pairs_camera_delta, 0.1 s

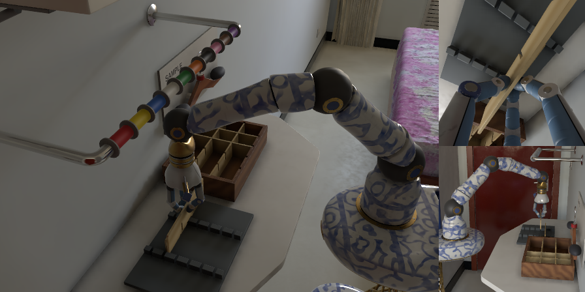R -88 157 1039, 0 81 59, -94 -20 27, 0, tips 0 -10 146, 5 4 146, -5 4 145. Base. Camera 873, -1 -81 -58

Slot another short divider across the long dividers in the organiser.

position x=+6 y=-23 z=+15 rotation rx=-0.3 ry=-5.0 rz=-4.1 grip=+33 thumb thumb_x=+0 thumb_y=+27 thumb_z=-19 index index_x=-30 index_y=-19 index_z=-30 middle middle_x=+30 middle_y=-18 middle_z=-29 | base forward=+0 left=+0 turn_left=+0.0
